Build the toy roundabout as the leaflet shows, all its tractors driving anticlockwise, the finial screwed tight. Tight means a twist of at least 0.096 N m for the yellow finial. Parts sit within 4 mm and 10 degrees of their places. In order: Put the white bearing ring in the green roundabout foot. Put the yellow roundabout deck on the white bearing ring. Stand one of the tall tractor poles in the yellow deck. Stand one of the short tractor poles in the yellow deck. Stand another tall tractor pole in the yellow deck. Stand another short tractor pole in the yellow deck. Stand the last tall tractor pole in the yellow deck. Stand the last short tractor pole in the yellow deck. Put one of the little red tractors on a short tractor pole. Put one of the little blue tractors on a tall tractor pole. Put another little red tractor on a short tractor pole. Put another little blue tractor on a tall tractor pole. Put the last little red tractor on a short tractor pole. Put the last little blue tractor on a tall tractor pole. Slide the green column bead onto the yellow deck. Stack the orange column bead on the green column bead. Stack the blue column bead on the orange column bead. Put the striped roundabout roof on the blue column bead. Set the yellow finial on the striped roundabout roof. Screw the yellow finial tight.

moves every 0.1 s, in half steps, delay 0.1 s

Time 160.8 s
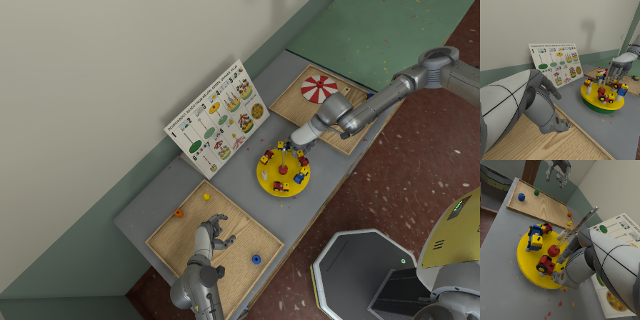C563 R528725365497600498406496465009t516532634i517565635m507549568r489546560e636670406 L462710295553575539540518410032t513482634i517416635m507453580r489456571e491661179

R504514500t501513496
Rt501513497
Rt501513497
Rt501513497
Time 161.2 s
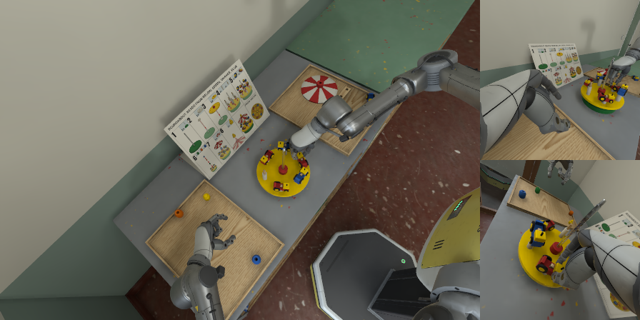C563 R528727365496600498406496465009t516532634i517565635m507549568r489546560e636671406 L463710295553575539540518410032t513482634i517416635m507453580r489456571e491661179

Rt501514496
Rt501514496
R503500501t501513496
Rt501513496
Rt501513496
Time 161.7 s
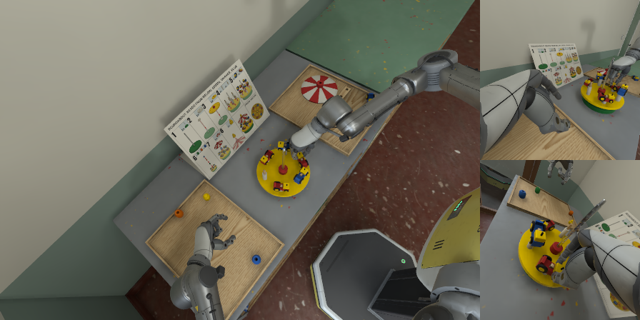C563 R528727365496600498406496465009t516532634i517565635m507549568r489546560e636671406 L462710295553575539540518410032t513482634i517416635m507453580r489456571e491661179

R503498501t501513496
Rt501513497
Rt501513497
Rt501513497
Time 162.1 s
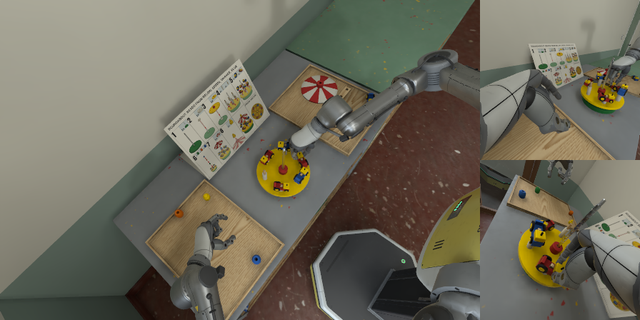C563 R528727366496600498406496465009t515532634i517565635m507549568r489546560e636671406 L462710295553575539540518410032t513482634i517416635m507453580r489456571e491661179

Rt501507498i501493497
Rt500501500i500499500
Rt500499500i500501500
hold
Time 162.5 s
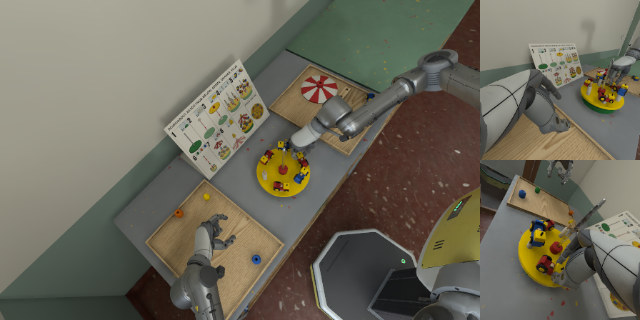C563 R528727366496600498406496465010t515531634i517566635m507549568r489546560e636671406 L463710295553575539540518410032t513482634i517416635m507453580r489456571e491661179

Rt500499500i500501500
hold
R503492501t499496500i499504500
R503476501t499492500i500510500m500498504r500498505
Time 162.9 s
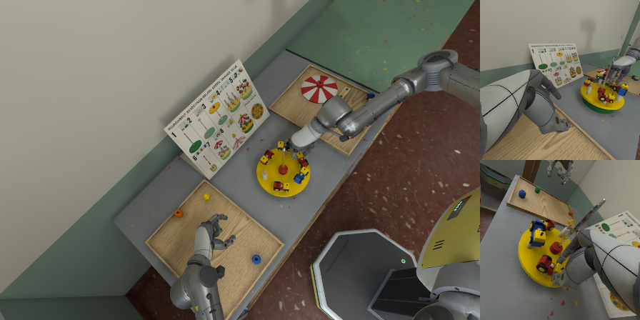C563 R528727366496600498406496465012t515530634i517567636m507549568r489546560e636671406 L462710295553575539540518410032t513482634i517416635m507453580r489456571e491661179

R515466509497502499500t498490500i499513500m500499504r500497507
R539464530497506499500t499493500m500500506r500497507
R561474550495510499500t500498500m500500507r500499506
R578492563495512499500m500500506
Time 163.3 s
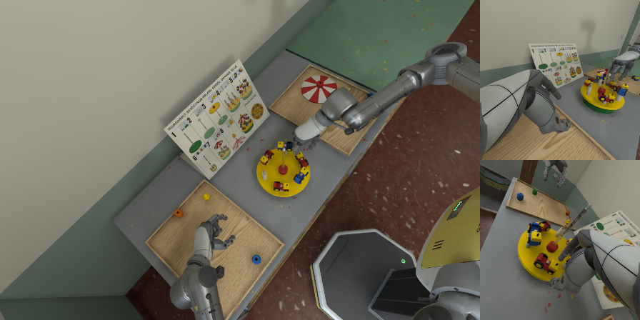C563 R533721370497600497405496468028t514520634i516580636m507548573r489543567e640667408 L462710295553575539540518410032t513482634i517416635m507453580r489456571e491661179

R584506568493514497500m500499505r500501503
R584514568492514498500
R583514571492514498500
R585514570495514499500m500500501
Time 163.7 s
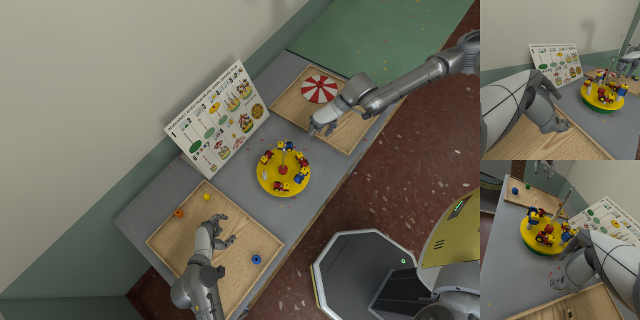C563 R553723386497600491402496480027t514521634i516581636m507547579r489544571e664657409 L463710295553575539541518410032t513482634i517416635m507453580r489456571e491661179

R584512568495514499500
R584512568492514498500e560444494
R585512570492514498500e552438494
R584512568495514499500
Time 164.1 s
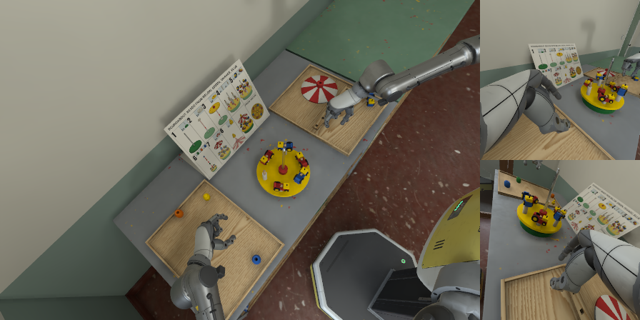C563 R570726401497599486401496490027t514521634i516581636m507547580r489544571e679645408 L463710295553575539540518410032t513482634i517416635m507453580r489456571e491661179

R585514570495516499500
R584514568495516499500
R584512568495514499500
R584512568493514500500
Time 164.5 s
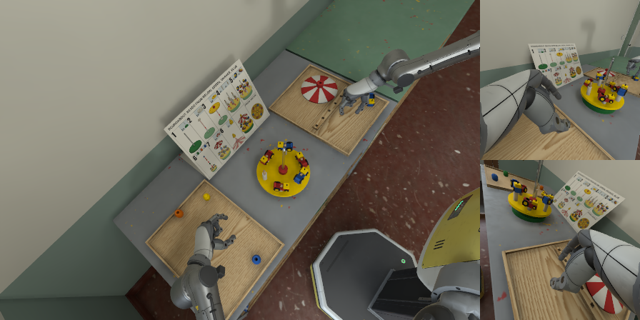C563 R588729417495598482400496502027t514521634i516581636m507547580r489544571e688635405 L463710295553575539540518410032t513482634i517416635m507453580r489456571e491661179

R584512568493514500500
R586512567492514498500
R583514567493514500500
R580516566493514500500
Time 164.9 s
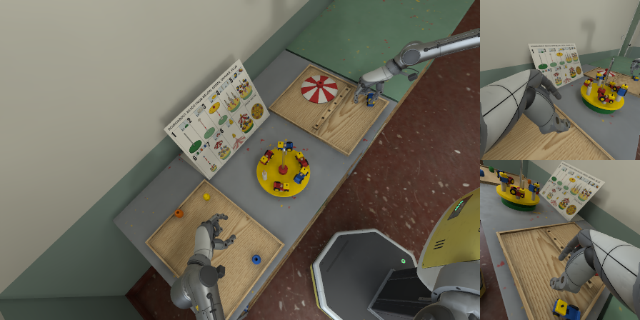C563 R604731430493597478401496512027t514521634i516581636m507547580r489544571e692634403 L463710295553575539540518410032t513482634i517416635m507453580r489456571e491661179

R568520554495510499500
R543524532497506499500
R520522514
hold
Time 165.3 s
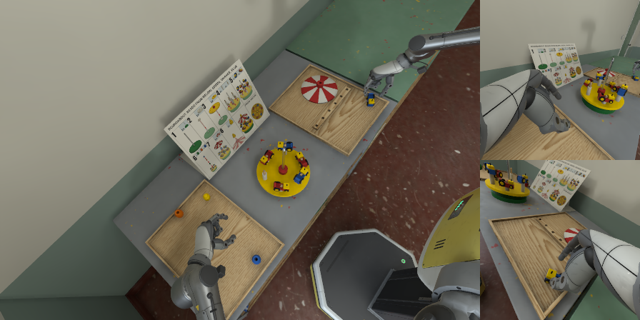C563 R615736440491596475402496518027t514521634i516581636m507547580r489544571e695638400 L463710295553575539540517410032t513482634i517416635m507453580r489456571e491661179

hold
hold
hold
hold
hold
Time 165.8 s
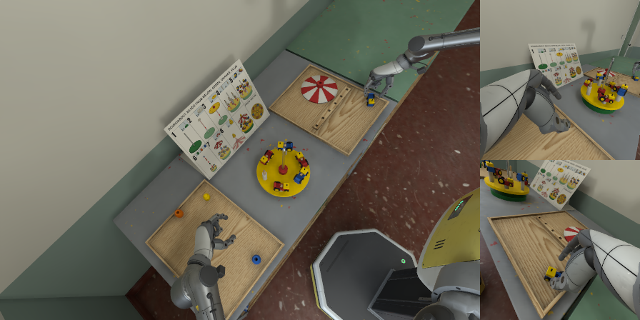C563 R615737440492597475402496518027t514521634i516581636m507547580r489544571e695639400 L463710295553575539540517410032t513482634i517416635m507453580r489456571e491661179

hold
R501498497
hold
R501498497
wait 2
R501512497500502500500t500502500i500498500
R501526497t501505500i500494500e490518504
R501534497e485524507
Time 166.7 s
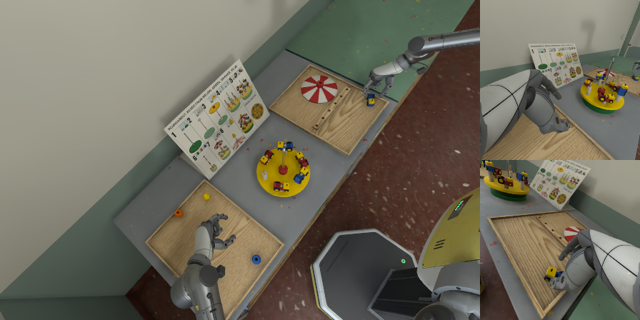C563 R615739440492597475402496519025t514522634i516580636m507547580r489544571e694641401 L463710295553575539540517410032t513482634i517416635m507453580r489456571e491661179

R500530500t501504500i500494500e489526502
R500518500t501504500i500494500e490520504
Ri500494500e497508499
Rt500504500i500494500
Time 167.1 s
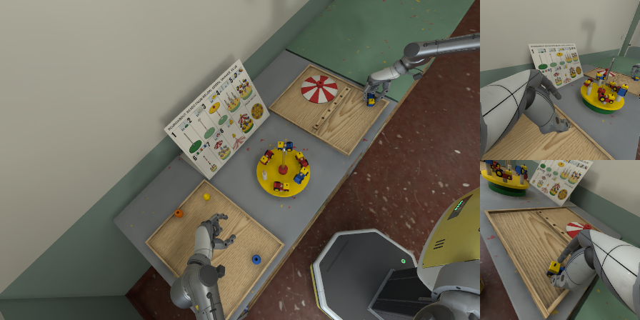C563 R615744440492596475402496519016t515527634i516572636m507547580r489544571e693644401 L463710295553576539540517410032t513482634i517416635m507453580r489456571e491661179

Rt501504500i501494500
Rt501504500i501494500
Rt501504500i501494500
Rt500502500i500497499
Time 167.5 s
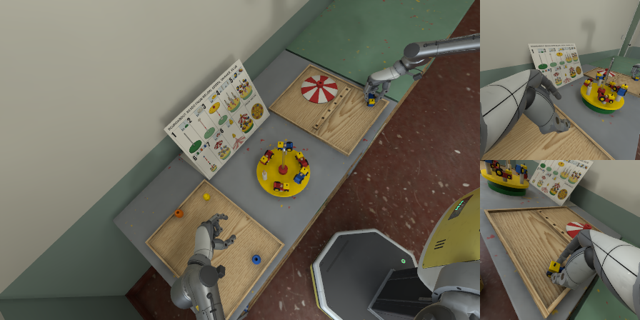C563 R615744440492597475402496519010t515531634i517567636m507547580r489544571e693644401 L463710295553575539540517410032t513482634i517416635m507453580r489456571e491661179

Rt501507498i501492497m500500499r500500499
Rt501513496i502487495m500500496r500500497
Rt501515495i502486495
Rt501515496m500500496r500500497
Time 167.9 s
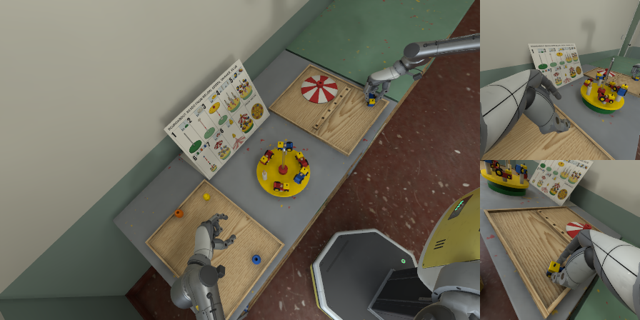C563 R615744440492597475402496519008t515531634i517565635m507547578r489544569e693644401 L463710295553575539540517410032t513482634i517416635m507453580r489456571e491661179

R501496497t501515496i502486495m500500497r500500497
R501484497t501514496m500500497r500500497
R495466496500498500500t501514496m500500497r500500497
R472450484500496500500t501515496m500500497r500501497
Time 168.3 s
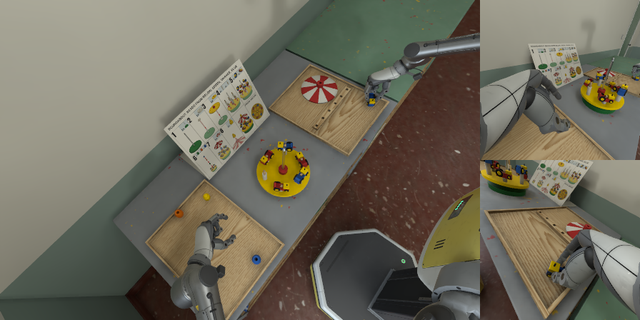C563 R615742440492597475402496519008t515532634i517564635m507547574r489544566e694642401 L463710295553575539540517410032t513482634i517416635m507453580r489456571e491661179

R445442471500494500500t501515496m500500497r500501497
R425448461500492500500t501515496m500500497r500501497
R413458457500492500500t501515496m500500497e469486519
R406470454498492501500t501515496m500501497r500501498e460498522
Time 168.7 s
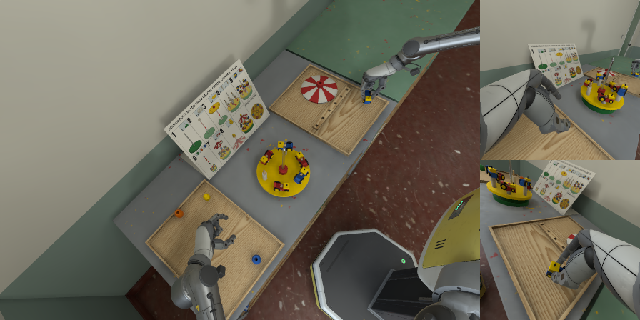C563 R602732434493597475401497514008t515532634i517564635m507547570r489545562e690636404 L463710295553575539540517410032t513482634i517416635m507453580r489456571e491661179

R405474452498490501500t501515496
R405476452500490500500t501515496r499501499
R406478454501492502500t501515496
R405478452501492502500t501515496
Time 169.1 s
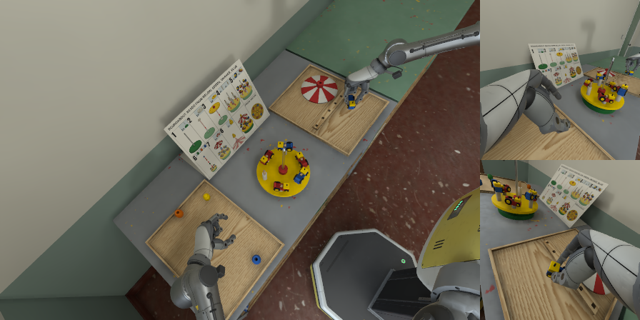C563 R585727425495596474400497508008t515532634i517564635m507548568r489546560e683638407 L463710295553575539540517410032t513482634i517416635m507453580r489456571e491661179

R405478452501490502500t501515496
R407478451501490502500t501515496e434522519
R408478453500492500500t501515496e429520518
R406478454501492502500t501515496i502486496e427524514
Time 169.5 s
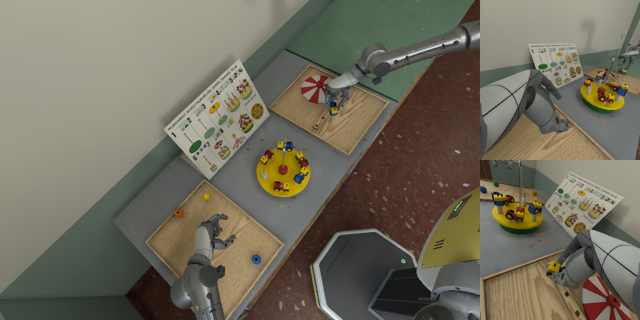C563 R562722413497596474400497500008t515532634i517564635m507548568r488546560e667643412 L463710295553575539540517410032t513482634i517416635m507453580r489456571e491661179

R405478452501492502500t501515496e418526512
R406478454501492502500t501515496
R408478453500490500500t501514496
R408478453498490501500t501514496
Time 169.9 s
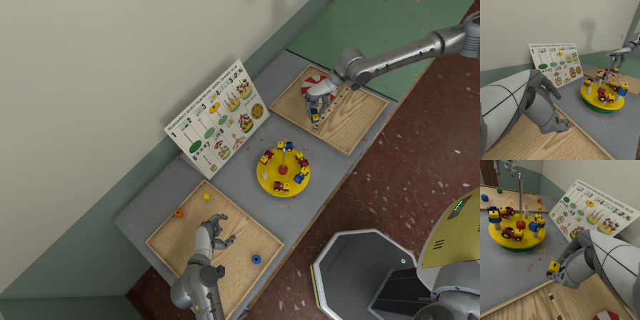C563 R541718404498596474400497494008t516532634i517565636m507548568r488546560e649648414 L463710295553575539540517410032t513482634i517416635m507453580r489456571e491661179

R406478454501492502500t501514496
R406478454501492502500t501514496
R408478453501492502500t501514496e402506489
R408476453501490502500t501514496e402500485
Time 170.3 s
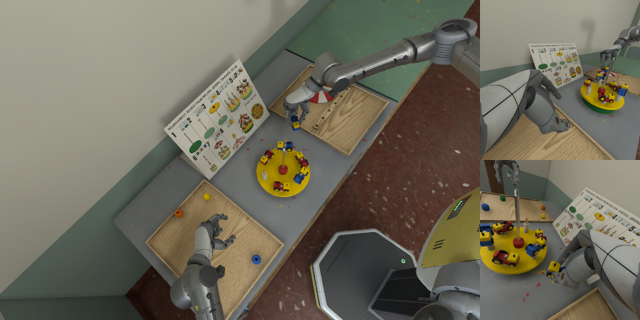C563 R520714393500596473401497487008t516532634i517565636m507548568r488546560e630651412 L463710295553575539540517410032t513482634i517416635m507453580r489456571e491661179

R410476452501490502500t501514496e400502479
R415478444501492502500t501514496e403502475
R419480437501492502500t501514496
R434482423501490502500t501514496
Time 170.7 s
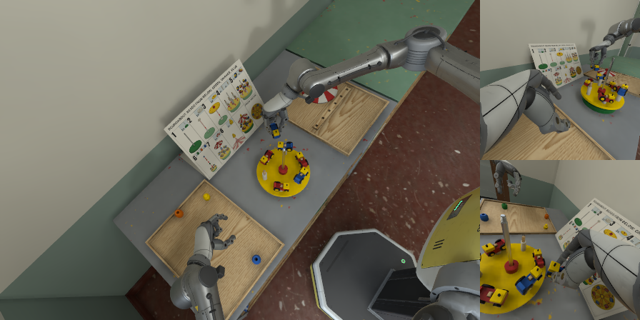C563 R501710382502596473402497480008t516532634i517565636m507548568r488546560e609650407 L462710295553575539540517410032t513482634i517416635m507453580r489456571e491661179

R450482411501488502500t501514496
R473486402501488502500t500514496
R493492396499490503500t500514496
R509498399498492501500t500514496e477508486
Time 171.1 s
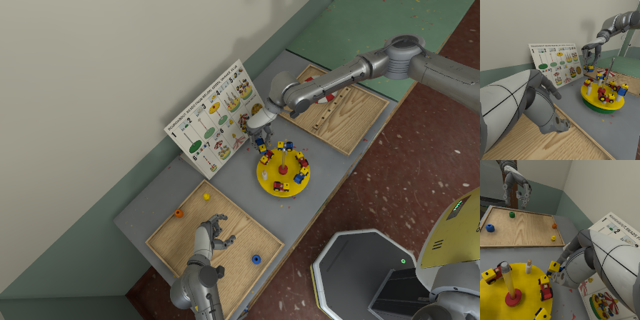C563 R492707365504597474404497472008t516532634i517565636m507548568r488546560e600651403 L462710295553575539540517410032t513482634i517416635m507453580r489456571e491661179

R519506409500492500500t500514496
R516516438t500514496
R510524470498498501500t500514496
R505518492498498501500t500514496
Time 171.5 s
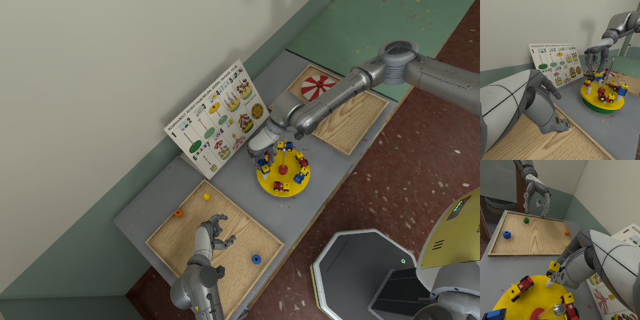C563 R494708347505597475405497467008t516532634i517565636m507548568r488546560e597654400 L463710295553575539540518410032t513482634i517416635m507453580r489456571e491661179

Rt500514496
Rt500514496
Rt500514496
Rt500514496
Rt500514496i503485495
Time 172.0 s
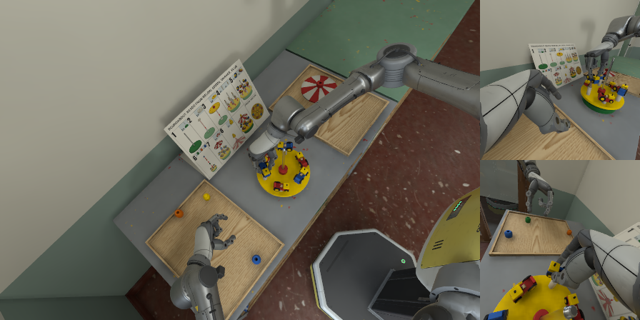C563 R494711346505596474406496467008t516532634i517565636m507548568r488546560e597655400 L463710295553575539540518410032t513482634i517416635m507453580r489456571e491661179

R504498500t500514496
R505498501t500514496
Rt500514496
Rt500514496
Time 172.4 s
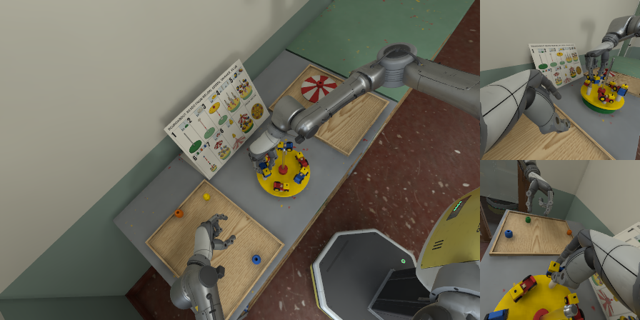C563 R494711346505596474406496467008t516532634i518565636m507548568r488546560e598655400 L462710295553575539540518410032t513482634i517416635m507453580r489456571e491661179

Rt500514496
Rt500514496
Rt500514496
Rt500514496
Rt500514496
Rt500514496
Rt500514496
R504498500500502500500t501514496
R503502501503504501500t501514496
R501508502504506502500t501514496
R501510502502506503500t501514496
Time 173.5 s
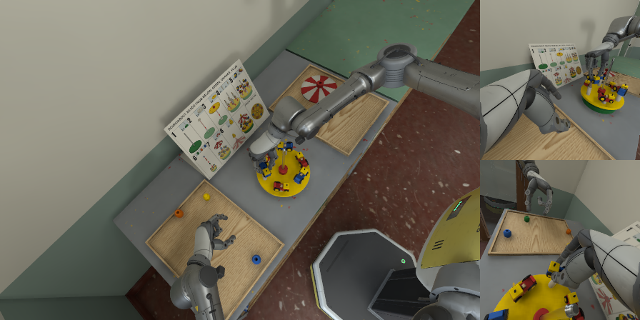C563 R494712346504597475405496469008t516532634i518565636m507548568r488546560e598656400 L462710295553575539540518410032t513482634i517416635m507453580r489456571e491661179

R503510501502504503500t501514496
R504512500501502502500t501514496
R504516500t501514496
R503520501t501514496
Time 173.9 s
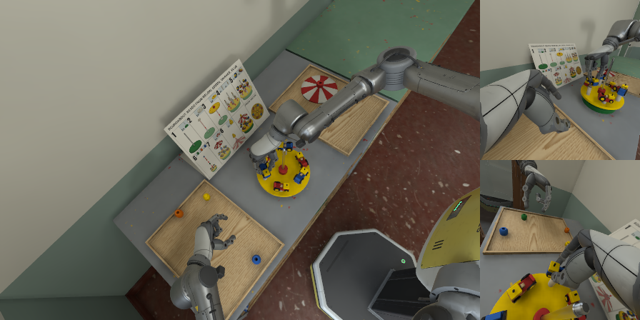C563 R494715346503597476404495471008t516532634i518565636m507548568r488546560e599659399 L463710295553575539540518410032t513482634i517416635m507453580r489456571e491661179

R503522501t501514496
R503520501t501514496
R503514501t501514496
R504506500t501514496
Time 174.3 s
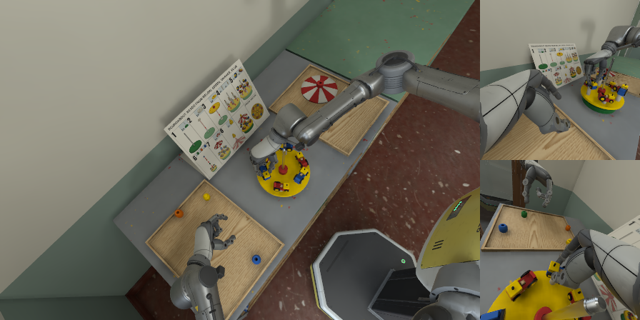C563 R494720346502597476404495471008t516532634i518565636m507548568r488546560e599662398 L462710295553575539540518410032t513482634i517416635m507453580r489456571e491661179

hold
hold
hold
Rt501508498i501492497 L496506490498500501500t500502500i500498500
Rt500501500i500499500 L490514476495502503500
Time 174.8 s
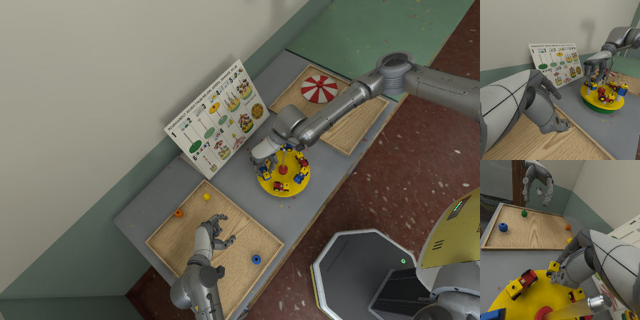C563 R494720346502597476404495471008t516532634i518565636m507548568r488546560e599662398 L462710295553575539540517410032t513482634i517416635m507453580r489456571e491661179

Rt500499500i500501500 L478528457493504507500
R502498499 L468540440487506510500e501498497
Rt500499500i500501500 L462548430486508511500e500498500
R503496501t500499500 L460550426486508511500e501504502
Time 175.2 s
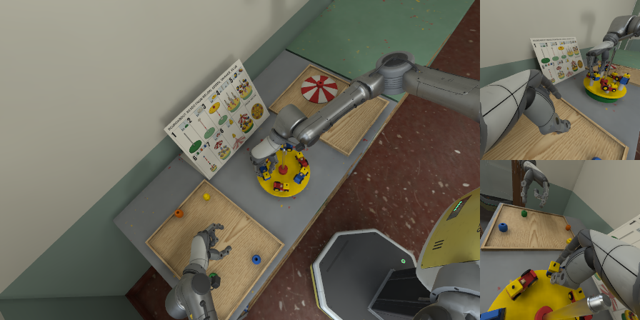C563 R494720346502597476404495471011t515530634i518567636m507548568r488546560e599662398 L456717284550581532537513408034t513484634i517414635m507453580r489456571e492660177

R503482501t499496500i499504500 L461552425485508509500e499502503
R501466506t499492500i499510500m500499505r500498505 L462552427483508510500e499506505
R496456535496504500500i499509499r501497507 L463550431484506512500e498510508
R492456568491508501500t499497500m499499509r501497507 L469550437486506511500e501512509
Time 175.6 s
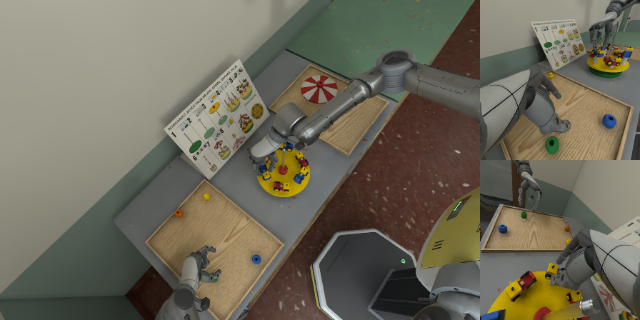C563 R494715348502597476404495471019t514525634i517573636m507548570r488545563e599658400 L447730267545587520531506405034t513484634i517414635m507453580r489456571e492662177

R493468593488512500500t500501500m499500507r501499506 L479542459491504508500e498514513
R500484608487516501500m500500506r500500504 L490532480496502505500
R522494609485518502500 L499516494
R546494603483518503500m500500502
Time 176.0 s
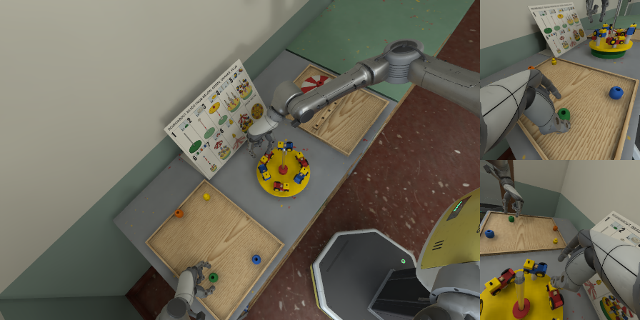C563 R492710368499594467402492482022t514524634i517577635m507547579r489543570e606655404 L443739259542590515528502404034t513484634i517414635m507453580r489456571e492664179

R570494591485518502500r500500501e578498528 L504496500498500501500
R588496575485518502500e589498527 L504496500
R598498560486516504500e603500524
R601500551486514504500e606500517
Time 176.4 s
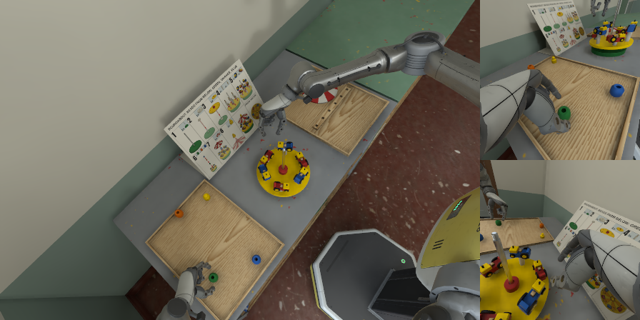C563 R507709386492590457401489496021t514524634i517577635m507547580r489543571e627655411 L443739259542590514528502404034t513484634i517414635m507453580r489456571e492664179

R606502548486514504500
R607502545488514503500
R607500545488514503500
R605500546486514504500
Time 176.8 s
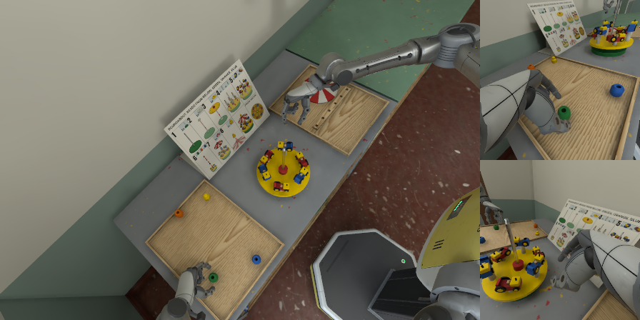C563 R529709396484585450401486508021t514524634i517577635m507547580r489543571e651653412 L443739259542590514528502404034t513484634i517414635m507453580r489456571e492664179

R607502545486512504500
R607502545486512504500e588492484
R604500544487514506500e582490481
R597500544487514506500e577492476
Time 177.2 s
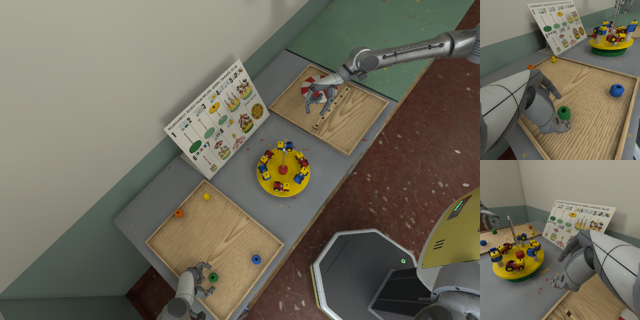C563 R551709406475580445403484520021t514524634i517577635m507547580r489543571e672650409 L443739259542590514528502404034t513484634i517414635m507453580r489456571e492664179

R575502531490508504500
R549502519495504503500
R522502510497502502500
hold
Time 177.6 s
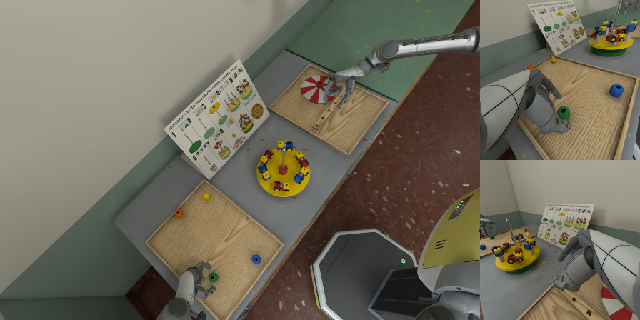C563 R564709412469576443405482527021t514524634i517577635m507547580r489543571e681649406 L443738259542590514528502404034t513484634i517414635m507453580r489456571e492664179

hold
R501498497
hold
hold
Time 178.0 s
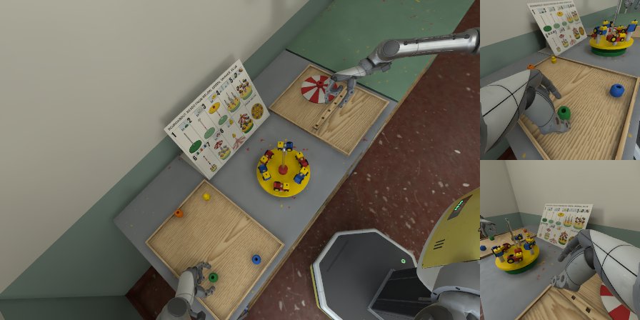C563 R564710412469575442405482527021t514524634i517577635m507547580r489543571e681650406 L443739259542590514528501404034t513484634i517414635m507453580r489456571e492664179

hold
R501500497 L503498498
hold
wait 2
L503512501t501496500i500503500
